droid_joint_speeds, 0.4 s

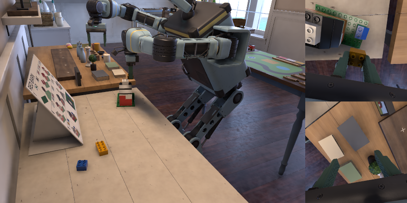R joints 144 47 -99 86 104 -97 -32, 565 -306 243, 1 0 -100, 95 -32 0, 77. L joints 126 8 -91 95 -86 89 72, 452 -39 122, -1 0 -100, -27 -96 0, 30. Torso joints 323. Base. Camera 857 1115 561, -38 -81 -44, -91 41 3

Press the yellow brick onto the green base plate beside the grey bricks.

[0.00, 0.00, 0.00, 0.00, 0.00, 0.00, 0.00, 0.30, -0.28, -0.02, -0.22, -0.04, -0.29, -0.23, 0.00, 1.00, 0.000, 0.000, 0.000, 0.000]
